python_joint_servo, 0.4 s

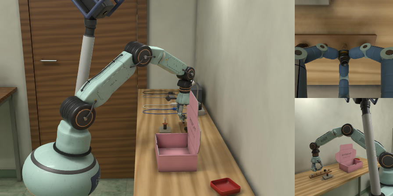R joints -44 38 72 -9 61 -18, 419 420 53, 0 1 -100, 40 92 1, 20, tips 0 -19 132, 16 9 133, -15 9 132. Torso joints 162. Base. Camera 394 -1421 681, -9 96 -27, 100 9 0
arm.servo_j([-0.772, 0.671, 1.261, -0.152, 1.068, -0.322])
arm.gripper.move(0.020)
arm.move_thumb(0.000, -0.019, 0.132)
arm.move_index(0.016, 0.009, 0.133)
arm.move_middle(-0.015, 0.009, 0.132)
torso.move(0.162)
base.move(0.000, 0.000, 0.000)

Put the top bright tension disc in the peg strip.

arm.servo_j([-0.768, 0.697, 1.267, -0.156, 1.029, -0.320])
arm.gripper.move(0.006)
arm.move_thumb(0.000, -0.017, 0.130)
arm.move_index(0.012, 0.007, 0.130)
arm.move_middle(-0.012, 0.008, 0.130)
